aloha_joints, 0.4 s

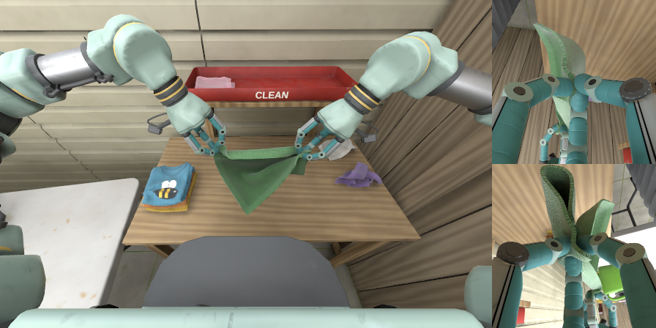R joints 103 54 -84 117 -91 90 80, 422 -156 334, 1 46 -89, -73 61 31, 4, tips 0 -11 145, 8 5 144, -9 4 144. L joints 105 41 -84 115 -94 91 87, 422 80 345, -1 -40 -92, 79 56 -25, 0, tips 0 8 142, 3 -6 141, -8 2 140. Torso joints 367. Base. Head 0 48. Camera 105 0 640, 67 0 -75, 0 -100 0
[1.834, 0.713, -1.472, 2.007, -1.639, 1.584, 1.518, 0.00, 0.000, 0.008, 0.142, 0.003, -0.006, 0.141, -0.008, 0.002, 0.140, 1.793, 0.949, -1.471, 2.039, -1.593, 1.578, 1.394, 0.03, 0.000, -0.011, 0.145, 0.008, 0.005, 0.144, -0.009, 0.004, 0.144, 0.367, 0.000, 0.000, 0.000, 0.000, 0.838]

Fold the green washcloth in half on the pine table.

[1.821, 0.721, -1.471, 2.020, -1.645, 1.568, 1.520, 0.20, 0.000, -0.015, 0.126, -0.023, 0.013, 0.114, 0.022, 0.012, 0.115, 1.818, 0.937, -1.477, 2.036, -1.604, 1.610, 1.386, 0.24, 0.000, 0.018, 0.123, -0.024, -0.014, 0.112, 0.025, -0.014, 0.112, 0.367, 0.000, 0.000, 0.000, 0.001, 0.838]
